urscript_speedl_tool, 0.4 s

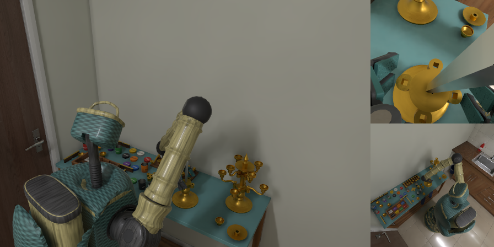R 55 1048 1332, 57 79 -24, -39 0 -92, 105. Camera 1174, 2 46 89, 100 -4 0

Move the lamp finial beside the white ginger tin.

speedl(in_tool([-0.006, 0.002, -0.027, -0.01, -0.01, -0.01]), a=5)
rq_move(18)
